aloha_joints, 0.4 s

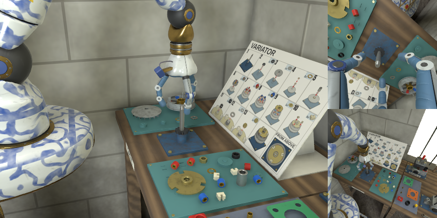R joints -1 26 10 110 -6 43 -78, 486 69 930, 0 0 -100, -5 100 0, 83, tips 0 -51 147, 43 24 147, -42 24 147. Torso joints 544. Base. Camera 205 -702 1265, 26 88 -40, 96 -29 0
[-0.021, 0.461, 0.172, 1.927, -0.111, 0.757, -1.364, 0.58, 0.000, -0.051, 0.147, 0.043, 0.024, 0.147, -0.042, 0.024, 0.147, 0.544, 0.000, 0.000, 0.000]

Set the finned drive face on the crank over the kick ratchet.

[-0.154, 0.424, 0.207, 1.901, -0.115, 0.827, -1.202, 0.86, 0.000, -0.069, 0.147, 0.060, 0.035, 0.146, -0.060, 0.034, 0.147, 0.544, 0.000, 0.000, 0.000]
